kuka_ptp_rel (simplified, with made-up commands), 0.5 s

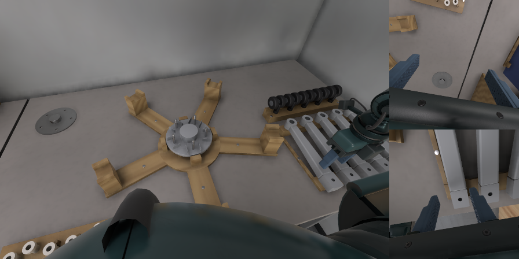R joints 117 111 -126 124 -103 87 15, 259 -458 91, -1 1 -100, 2 -100 -1, 51. L joints -10 129 26 93 129 -99 18, 386 388 424, 0 0 -100, 0 100 0, 110. Torso joints 403. Base. Head -15 49. Camera 104 -20 527, 63 -17 -76, -26 -97 0

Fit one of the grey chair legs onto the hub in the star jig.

R: PTP_REL {A1 -5.03, A2 -1.66, A3 -0.23, A4 -1.26, A5 -0.79, A6 -5.42, A7 1.15}
L: PTP_REL {A1 0.02, A2 0.06, A3 0.04, A4 -0.06, A5 0.05, A6 -0.07, A7 -0.01}
